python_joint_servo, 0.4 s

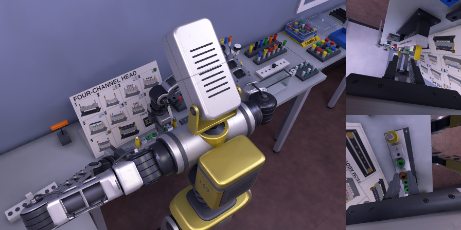R joints 88 15 -106 107 -96 75 1, 349 -4 127, 0 0 -100, -100 -3 0, 18. L joints 35 84 -83 130 162 -16 -118, 286 144 142, 27 -87 -41, 95 30 0, 27. Torso joints 471. Base. Camera -383 428 1216, 54 -37 -76, -53 -84 3
right.servo_j([1.544, 0.269, -1.844, 1.868, -1.679, 1.310, 0.013])
right.gripper.move(0.018)
left.servo_j([0.616, 1.471, -1.442, 2.264, 2.822, -0.283, -2.056])
left.gripper.move(0.027)
torso.move(0.471)
base.move(0.000, 0.000, 0.000)

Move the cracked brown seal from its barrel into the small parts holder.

right.servo_j([1.558, 0.273, -1.830, 1.877, -1.663, 1.324, 0.012])
right.gripper.move(0.000)
left.servo_j([0.144, 1.371, -1.011, 2.306, 2.877, -0.136, -2.148])
